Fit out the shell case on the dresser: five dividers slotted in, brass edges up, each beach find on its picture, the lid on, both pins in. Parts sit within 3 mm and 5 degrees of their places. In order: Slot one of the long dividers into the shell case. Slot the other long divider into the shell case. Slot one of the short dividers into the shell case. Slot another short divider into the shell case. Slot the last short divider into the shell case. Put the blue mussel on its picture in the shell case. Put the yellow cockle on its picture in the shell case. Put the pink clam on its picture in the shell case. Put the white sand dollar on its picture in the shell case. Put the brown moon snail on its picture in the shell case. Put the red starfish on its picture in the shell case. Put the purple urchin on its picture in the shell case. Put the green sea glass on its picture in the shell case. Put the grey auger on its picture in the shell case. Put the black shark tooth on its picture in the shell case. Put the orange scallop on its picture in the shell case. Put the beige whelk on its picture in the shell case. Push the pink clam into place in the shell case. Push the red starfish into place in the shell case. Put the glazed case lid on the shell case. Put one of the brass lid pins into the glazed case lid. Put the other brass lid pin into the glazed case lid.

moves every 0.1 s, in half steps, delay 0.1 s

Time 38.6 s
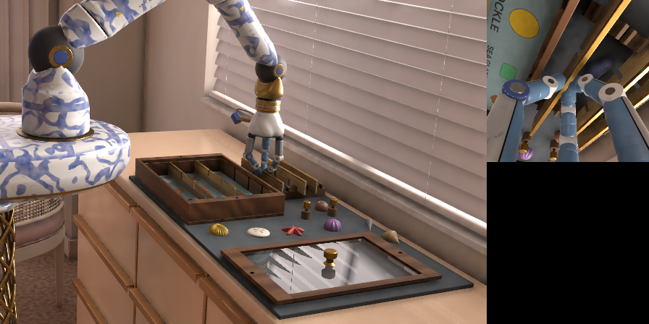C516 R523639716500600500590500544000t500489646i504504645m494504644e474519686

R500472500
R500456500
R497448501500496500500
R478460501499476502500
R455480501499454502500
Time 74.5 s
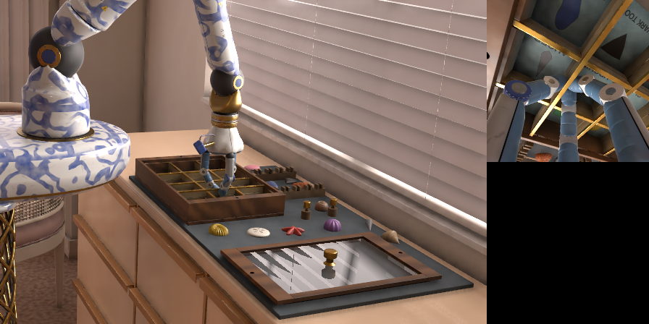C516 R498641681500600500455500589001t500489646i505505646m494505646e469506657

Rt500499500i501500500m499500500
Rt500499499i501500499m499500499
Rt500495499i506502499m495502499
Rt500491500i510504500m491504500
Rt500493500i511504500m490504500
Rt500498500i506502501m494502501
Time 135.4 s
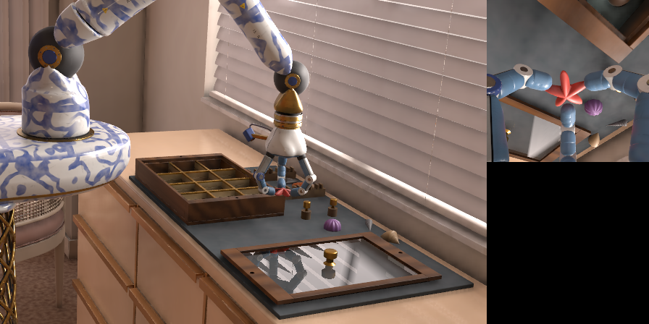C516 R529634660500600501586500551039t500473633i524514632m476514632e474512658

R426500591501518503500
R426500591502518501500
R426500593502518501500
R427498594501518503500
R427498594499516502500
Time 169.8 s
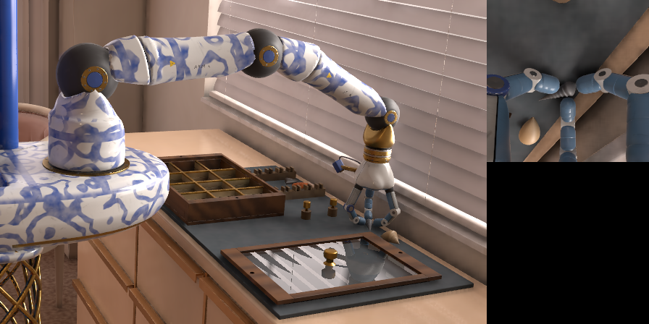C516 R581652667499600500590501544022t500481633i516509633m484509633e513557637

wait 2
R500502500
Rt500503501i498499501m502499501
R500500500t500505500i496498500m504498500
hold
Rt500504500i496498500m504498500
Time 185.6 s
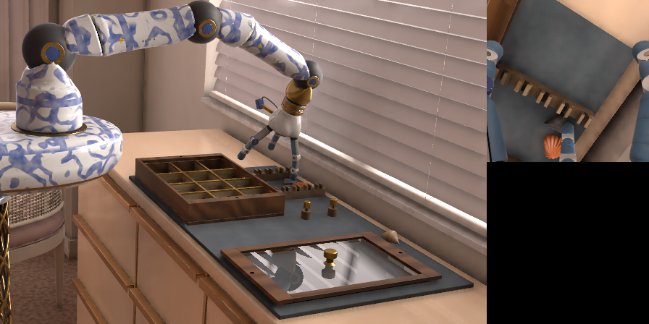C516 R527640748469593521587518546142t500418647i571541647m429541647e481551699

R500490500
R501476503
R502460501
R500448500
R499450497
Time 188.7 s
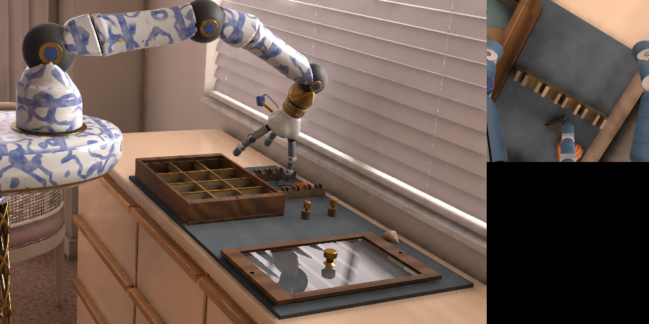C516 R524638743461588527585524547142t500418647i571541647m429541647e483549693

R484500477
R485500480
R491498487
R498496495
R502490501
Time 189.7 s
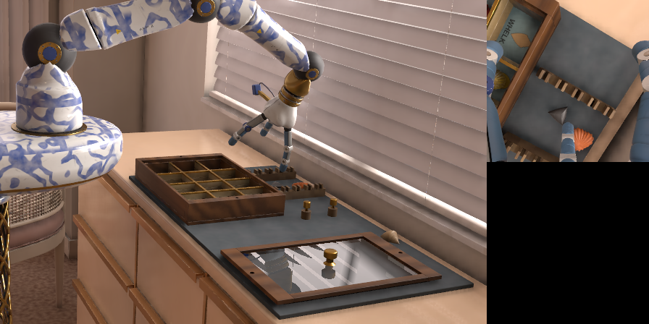C516 R521628738461588527585523547142t500418647i571541647m429541647e481538689

R500478500
hold
hold
hold
R494504508496500494500
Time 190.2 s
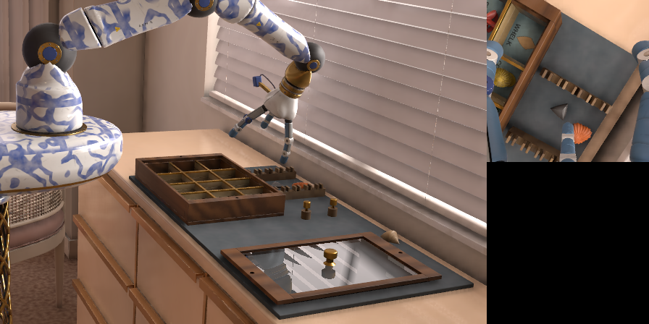C516 R521624738460588527585524547142t500418647i571541647m429541647e480535688

R485508517493500488500
R484506521491500487500
R486506516491500487500
R491504509
hold
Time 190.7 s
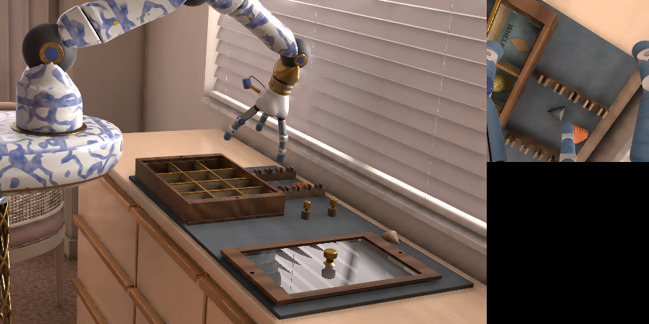C516 R517626742469593521587518546142t500418647i571541647m429541647e476530692

hold
R500516500
R500536500
R500548500
R500550500
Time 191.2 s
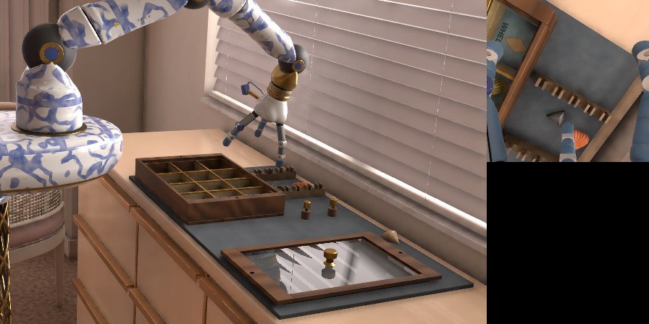C516 R517632742469593521587518546142t500418647i571541647m429541647e476531693

R500540500
R498528499
R498514495
R495504491
R494500489
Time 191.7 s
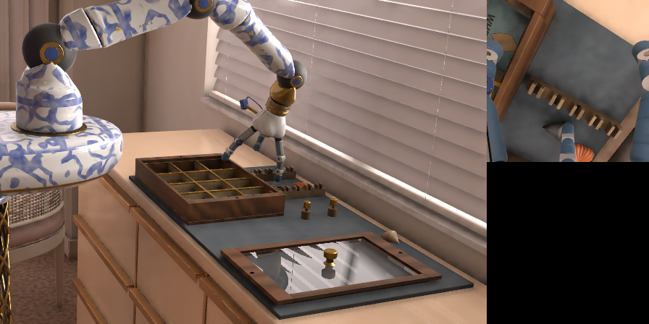C516 R517640742469593521587518546142t500418647i571541647m429541647e479537694

R494498489
R494498489
R495500491
R498500495
R499498497
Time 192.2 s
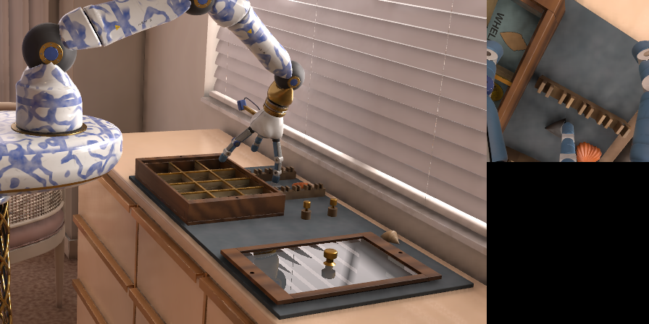C516 R516640739470593521587518546142t500418647i571541647m429541647e478534692

R500488500
R502476501
R500460500
R500448500
R501450498
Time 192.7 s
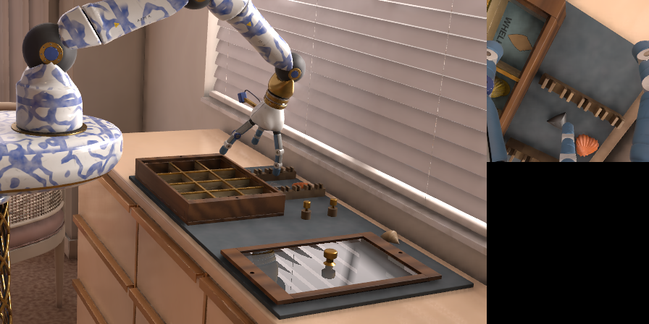C516 R516633739470593521587518546142t500418647i571541647m429541647e477531691

R499462497
R498480499
R500492500
hold
R500500500
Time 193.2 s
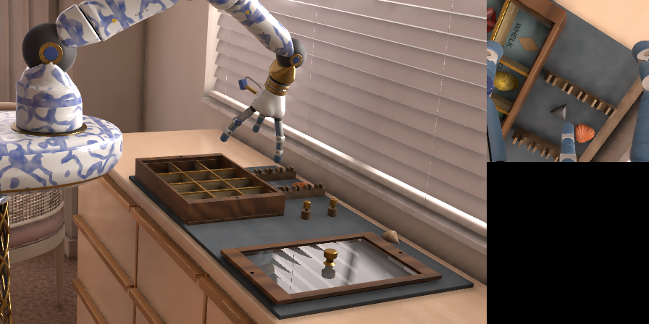C516 R516626739470593521587518546142t500418647i571541647m429541647e475526690

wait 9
R503500499498502499500t500503500i498499500m502499500
R504502495496504498500t500509500i493496500m507496500
R506504492495508497500t500512500i490494500m510494500
R506504492495508497500t500511500i491495500m510495500
R508504493493510497500t500508499i491495499m509495499
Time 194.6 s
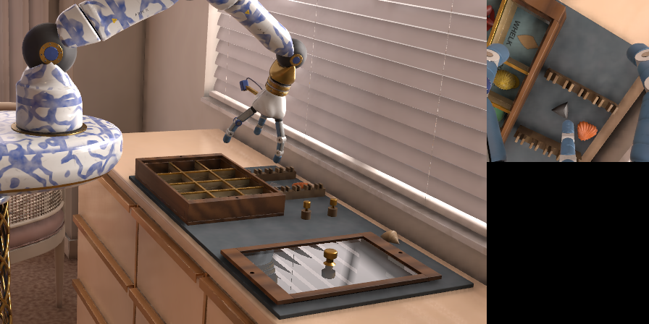C516 R517627738471594519589518543132t500426647i564537647m436537647e474526691

R509504491493510497500t500506500i491495500m509495500
R510504489494512495500t500505500i491495500m509494500
R510504489492514494500t500506500i490494500m510494500
R512504488492514494500t500507500i490494500m510494500
R515506487492514494500t500508500i490494500m510494500
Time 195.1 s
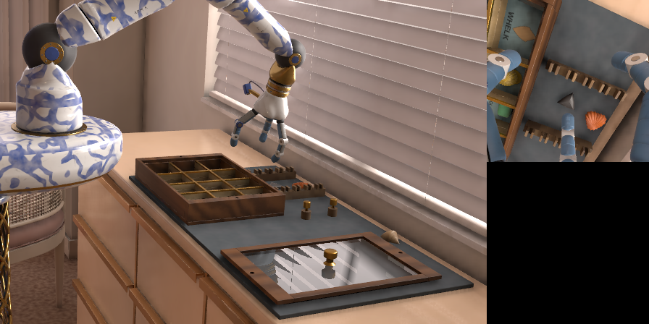C516 R519628735477596516593518531104t500437647i551529647m450529647e473525693

R513506486490516493500t500508500i490494499m510494498
R513506486490518493500t500508500i490494495m510494494
R514506484490518493500t500508500i490494491m510494491
R515508483491518491500t500508500i489494487m511494488
R513508486493518492500t500510497i490494490m510494491
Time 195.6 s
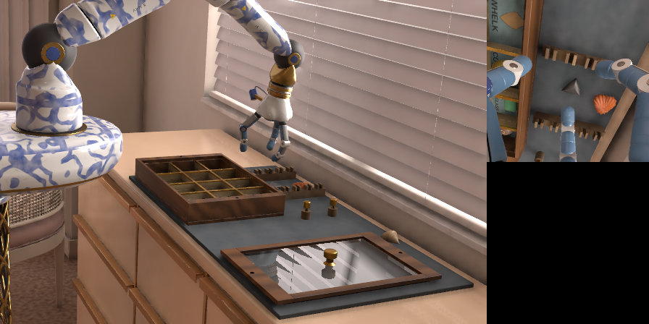C516 R523630731484598510598514515072t500449647i535520643m465520642e472525695

R513506486493518492500t500512492i490494494m510495495
R513506486493516492500t500512489i490495498m509495498
R512506488494514493500t500512489i495497499m505497499
R510506489494512495500t500510493i495497500m504497500
R509504491494512495500t500508497
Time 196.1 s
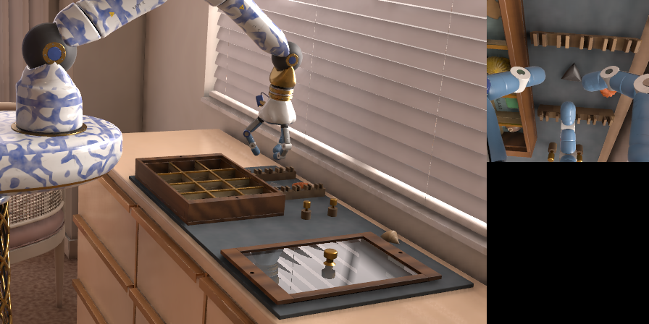C516 R527633727493600506600508498039t500466636i521512633m479512633e471524697

R508504493496510494500t500506499i498499500m502499500
R506504492496510494500t500505500
R506502492495508496500t500505500
R507502494497508496500t500504499i498499499m502499499
R505502494497506496500t500505498i495497497m505497497
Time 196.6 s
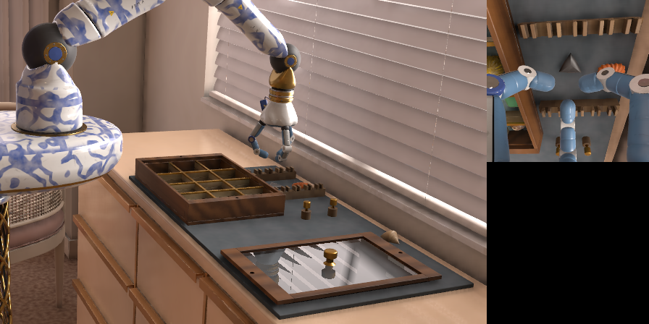C516 R530634725497600502599503488028t500477633i519511633m481511633e470524699

R504502495499504497500t500501500i500501500m500500499
Ri501501501m499501501
hold
Rt500499500
Ri501500500
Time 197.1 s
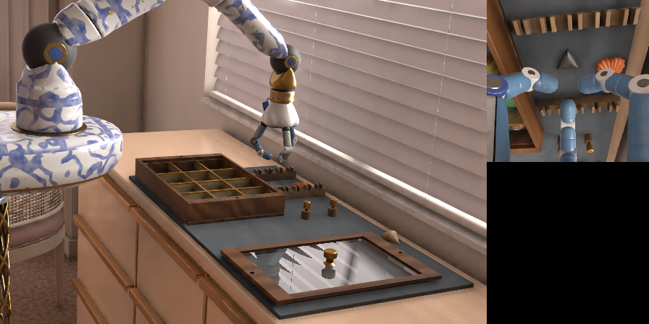C516 R531634724499600501599501485026t500479633i518511633m482511633e470524700

R498502499
R498516499
R496532500498498499500
R496548500498496499500
R496558500500496500500
R497554501
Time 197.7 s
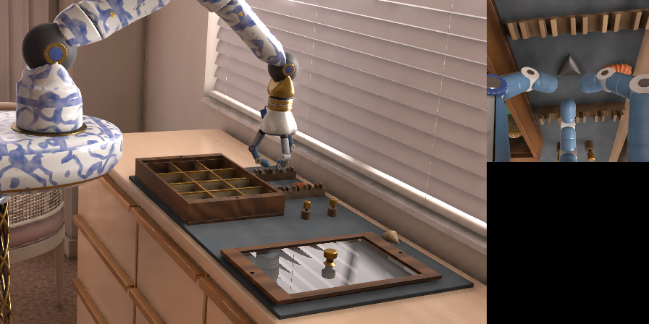C516 R530641724499600500599501486026t500479632i518511633m482511633e471528701

R497544501
R497532501
R500524500
hold
R500502500
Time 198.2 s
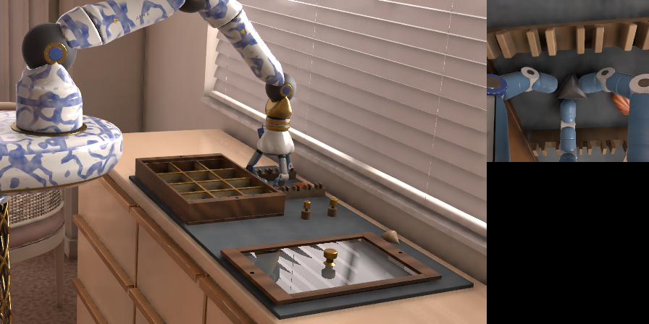C516 R529652724499600500599501487026t500479632i518511633m482511633e474535702

hold
Rm499500500
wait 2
R500498500t500503500i498499500m502499500
Rt500505500i496498500m504498500
hold
R500498500t500504500i500500501m500500501
Rt500503500i501501500m499501500
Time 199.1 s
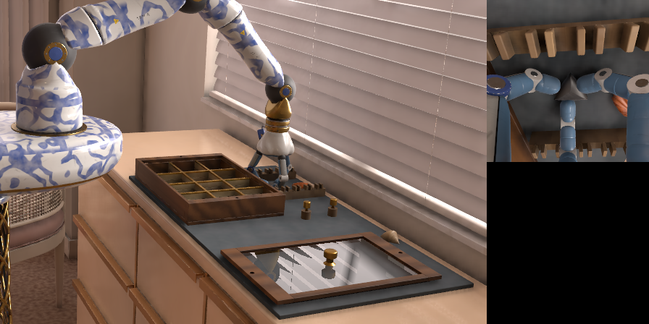C516 R529652724499600500599501487021t500483632i517509633m484509633e474535702

Rt500503500
Rt500504500
Rt500504500
Rt500500499i497498498m503498498
Rt500500498i494496496m506496496
Ri494496497m506496497
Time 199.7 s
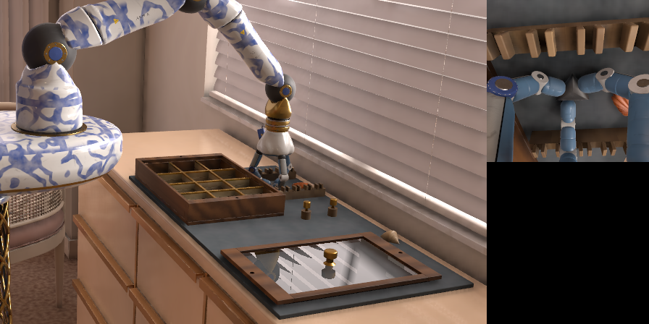C516 R529652724499600500599501487019t500488632i518510633m482510633e474535702

Rt500502499
R500498500t500503498i493498497m506498497
R500486500t500504498m507498497
R500472500t500505497i492497496m508497496
R501452498
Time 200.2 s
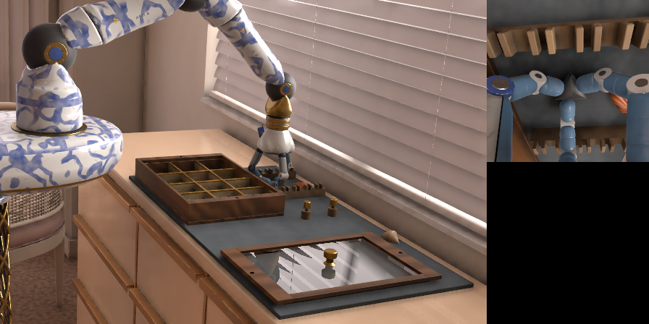C516 R530650724499600501599501487018t500486632i517509633m483509632e474534702

R499436497500498500500
R489430490500490500500t500502499i496497498m504497498
R476438480499480502500t500502500i497498499
R452462460499456502500t500500504i500500504m500500504
R448488456499452502500t500501503i500500504m500500504
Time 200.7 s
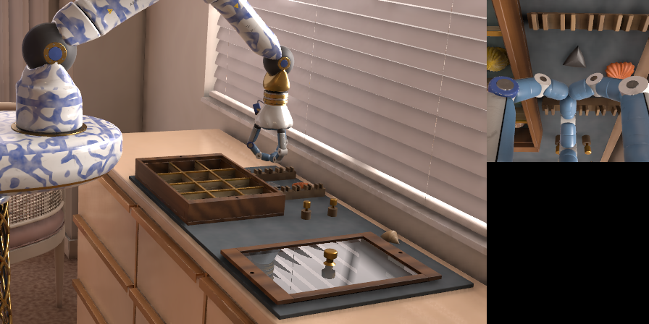C516 R526634721500600501600500499002t500492629i508505628m492505628e468522698

R472498476499474502500t500502503i499500504
Rt500504501i497498501m503498501
R500502500t500504500i496497500m504498500
Ri495497499m504497500
R500500500i496497499m504497500
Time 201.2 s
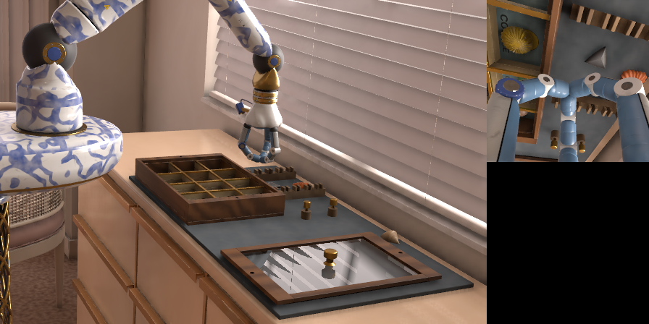C516 R520634716499600500599501517000t500494634i507505634m493505633e466516694

R507500508500508500500t500499499i499499499m501499499
R515500516500518500500t500492499i505503499m495503499
R525502527500530500500t500487499i510506498m490506498
R532504535500540500500t500487500i511506499m489506499
R529504531501536498500t500492500
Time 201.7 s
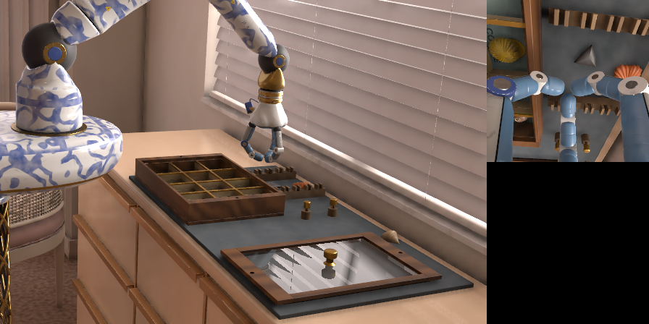C516 R524634721499600500600501500014t500484633i512507633m488507632e467518697

R521504521501526498500t500497499
R512502512501516498500t500499499
R505500504
hold
hold
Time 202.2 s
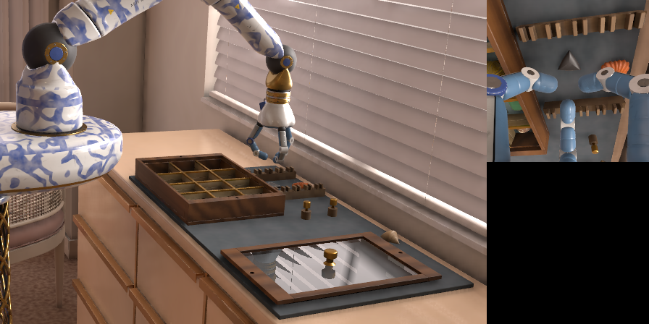C516 R528635725499600500598501482026t500479632i518510633m482510632e468523701

R498514499500500500500
R498532499500502500500
R498550499
R498558499500502500500
R498554499
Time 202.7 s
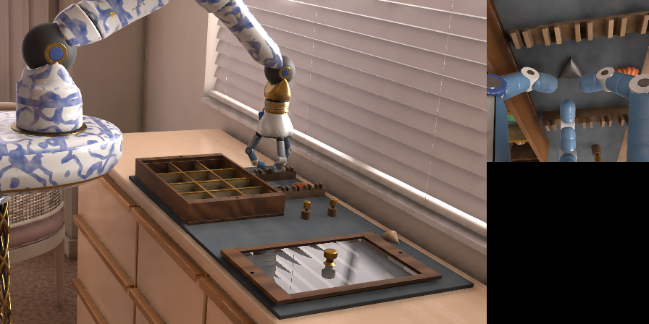C516 R528643725499600500598501481026t500479632i519510633m482510632e470527702

R500544500
R500532500
R500524500
hold
R500504500
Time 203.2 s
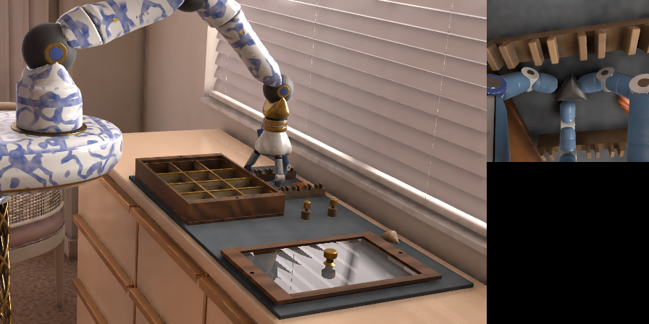C516 R528653725499600500598501481026t500479632i518510632m482510632e473534703

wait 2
R499500497t500500501m500501501
R499498497t500503501i498499501m502499501
R500496500t500505500i496498500m504498500
R500498500t500505500
Rt500505500i495498500m505497500
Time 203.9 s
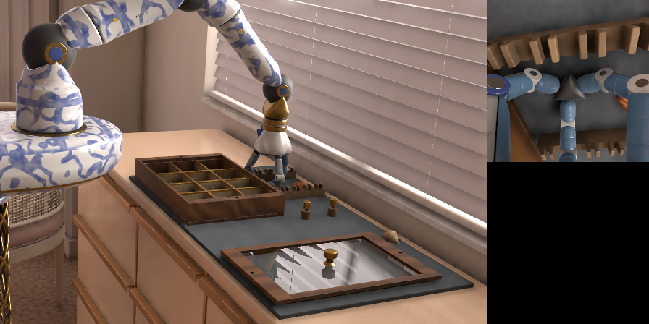C516 R528652725499600500598501481021t500482633i516509633m484509633e473534703

Rt500499500i499500500m501500500
Rt500501499i497498498m503498498
Rt500502497i495497496m505497496
hold
R500498500
R500486500t500503498i494497496m506497496
R500468500i493497496
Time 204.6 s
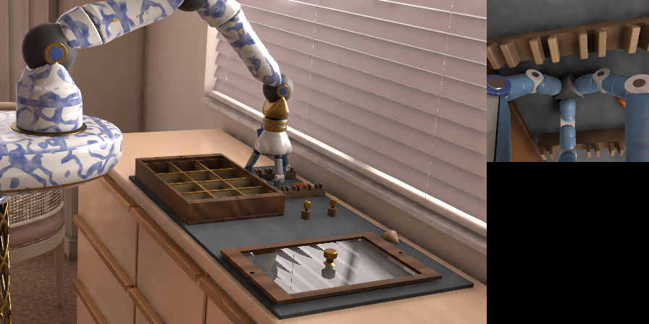C516 R528652725499600500598501481019t500483632i516508633m485508633e473534703

R500444500t500504498i492496495m507497495
R497428496500502500500
R482432483500506500500
R461446464501510503500
R435468441501514503500
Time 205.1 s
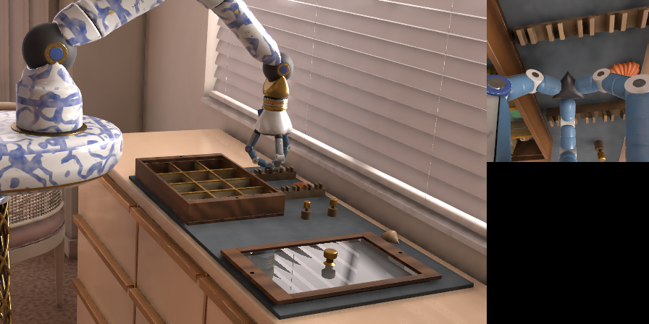C516 R526638723500600501598500479018t500483632i516508633m485508632e468523701

R414490424499520502500
R405500416499522502500
R403502415499522502500
R403502415499522502500
R403502415499522502500
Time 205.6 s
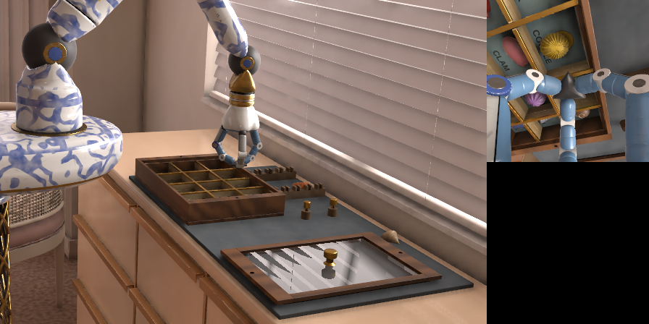C516 R504634703500600501593501462018t500483632i516508633m485508632e457506692

R407500417499522502500
R414502424498520504500
R436508444498514504500
R461512466499510502500
R483508485
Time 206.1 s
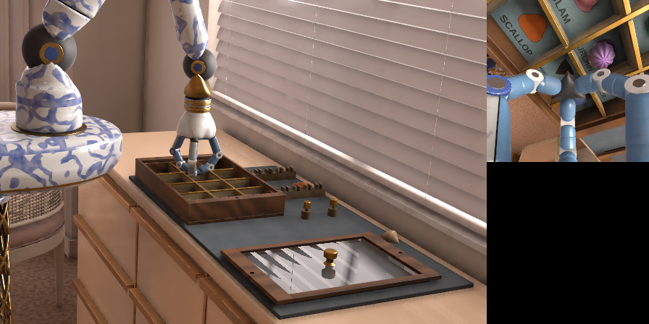C516 R481635683500600501584501446018t500483632i516508633m485508632e450497681

hold
hold
hold
R501514498498504499500
R500528500498506499500
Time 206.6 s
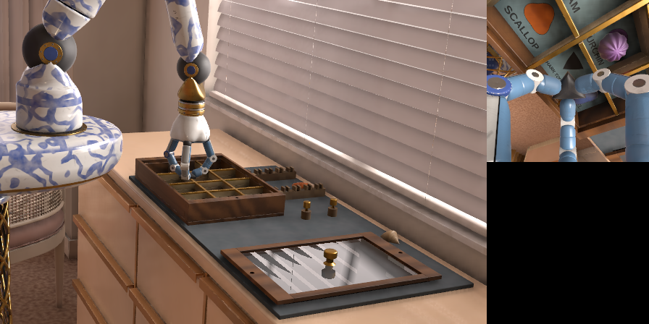C516 R479636681499600501583501444018t500483632i516508633m485508632e450497680

R500530500500504500500
R498524499500502500500
R498514499
Rt500503499i494498496m505498497
Rt500501500i498499499m502499499
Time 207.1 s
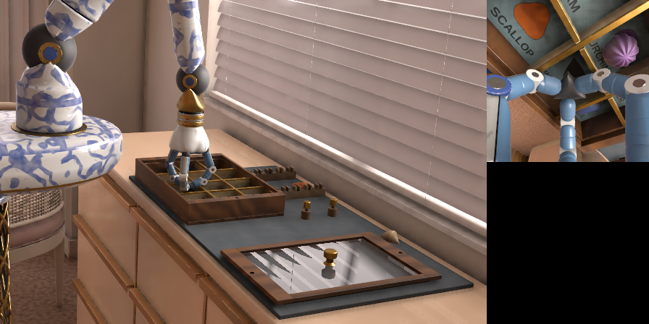C516 R479642681499600500581501441018t500483632i516508633m485508632e456502681

Rt500499500i501500500m499500500
Rt500498500i501501500m499501500
Rt500497500i502501500m498501500
Rt500496500i504503500m496502500
Rt500496500m497502500
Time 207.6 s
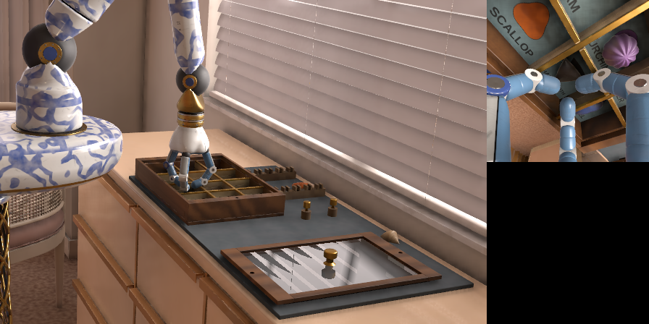C516 R479642681499600500581501441021t500481632i516509633m484509632e456502680

hold
hold
Rm499501500
hold
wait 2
R500476500
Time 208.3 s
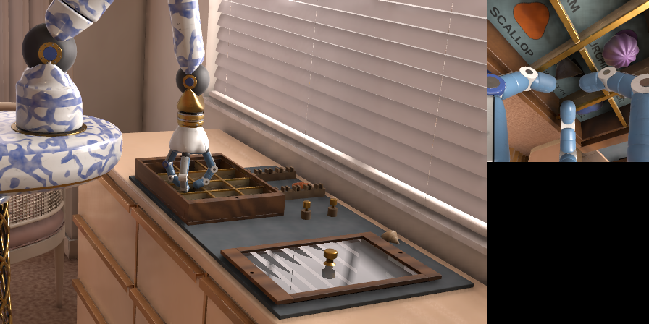C516 R479642681499600500581501441029t500477632i520511633m480511632e456502680

R506456505500496500500t500497500i502501500m498501500
R536462526500478500500t500495500i504503500m495503500
R573480547500458500500
R595494562500444500500i503502500m497502500
R602498570500436500500
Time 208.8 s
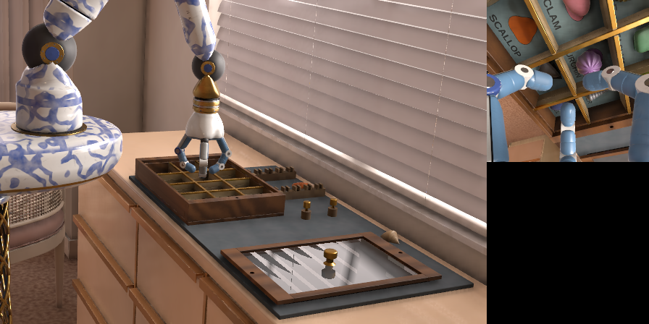C516 R490635688499600500592501461038t500473632i523514633m476514632e452499683

R606500571501434498500
R607500572503434499500
R607500572503434499500
R607502572501434498500
R606502571501434498500
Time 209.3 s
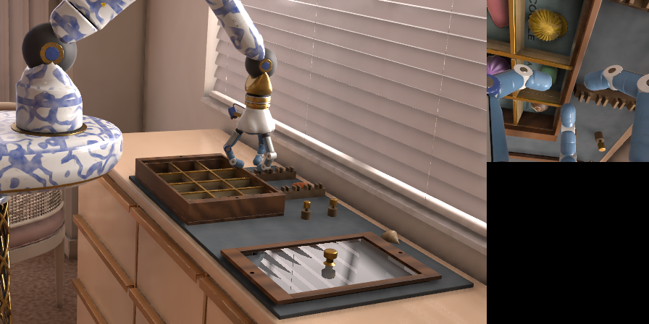C516 R518635708498600500597501522039t500473632i524514633m476514632e465512688

R606502571501434498500
R601502567502438496500
R590502562502444496500
R567500545501458498500
R544502529501474498500
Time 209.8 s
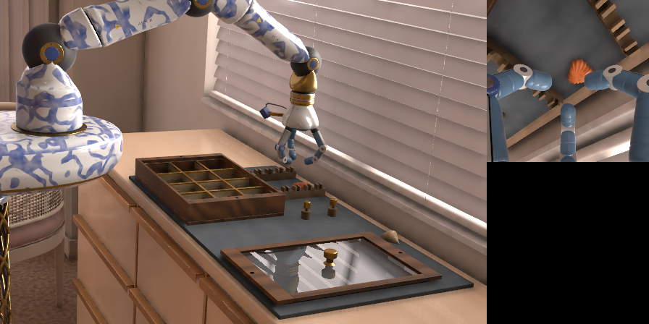C516 R545635725499600500570501572039t500473632i524514633m476514632e478535693

R522502515504488497500
R506500505
R502498501501500498500
hold
hold
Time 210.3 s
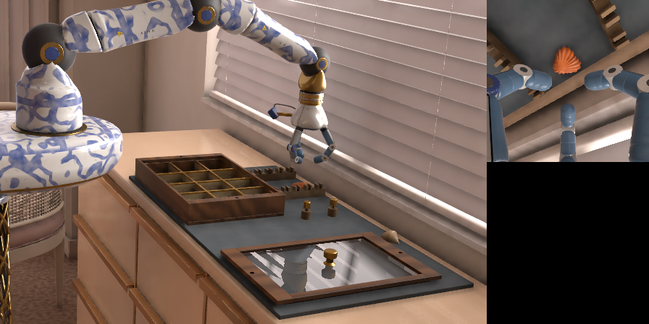C516 R549635728499600501564500577039t500473632i524514633m476514632e481544695

R499514497500494500500
R497530496500486500500
R496548498500482500500
R496556498500482500500
R496554498500488500500
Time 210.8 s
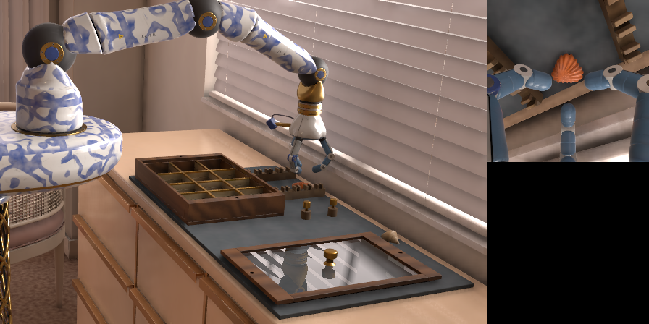C516 R548643728499600500555500583039t500473632i524514633m476514632e482547695

R498544499
R500534500
R500524500
R500512500
hold
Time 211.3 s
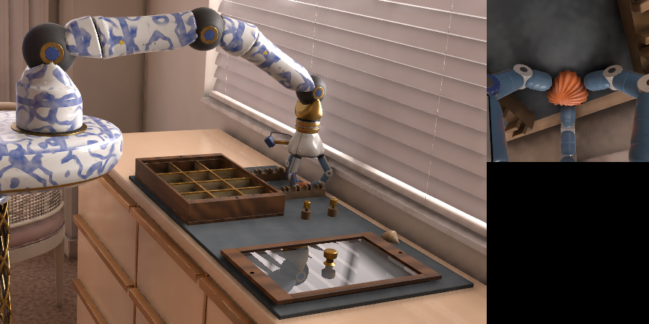C516 R548652728499600501552500585039t500473632i524514632m476514632e483554695

Rm500500501
Rt500500501
Ri500500501
R498502499
R498500499t500503501i498499501m502499501
Rt500505500i496498500m504498500
R500500500
Rt500504500i495497500m505497500
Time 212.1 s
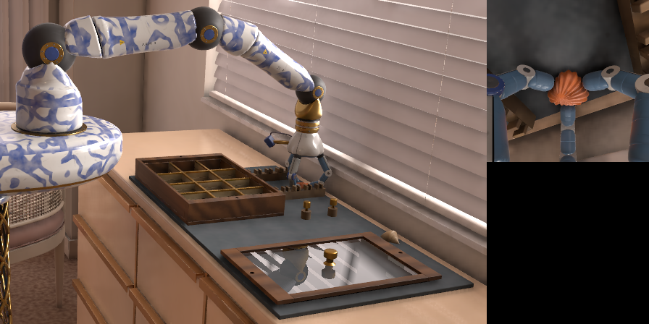C516 R548652728499600501552500585034t500476633i522513633m478513633e483554695

Rt500499499i499499499m501499499
Rt500501498i496498498m504498498
Rt500503497i494497496m506496496
Rt500505497i493496496m507496496
Rt500504498
hold
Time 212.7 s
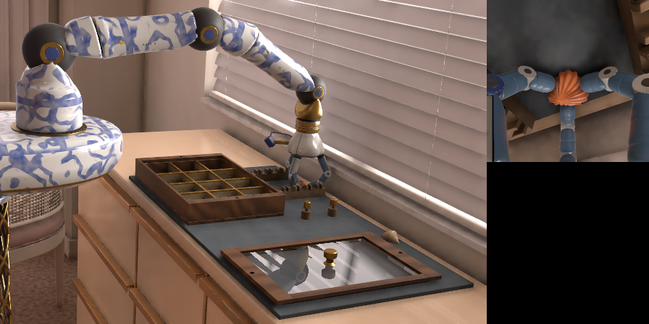C516 R548652728499600501552500585031t500476632i520511632m480511632e483554695

R500496500
R500486500
R500472500
R500450500
R496432498
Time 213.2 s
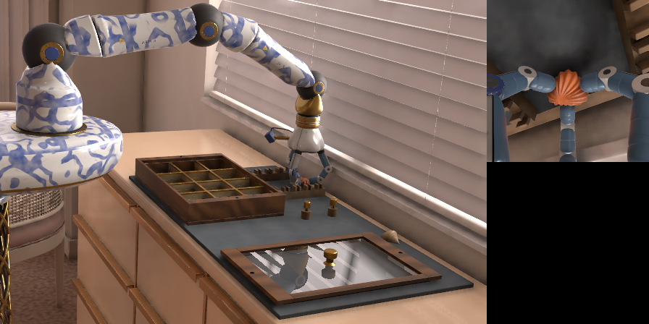C516 R548648728499600500552500585031t500476632i520511632m480511632e483552695

R484430492500492500500
R467438485500480500500
R436462472499462502500
R403488461499446502500
R390498457501438503500
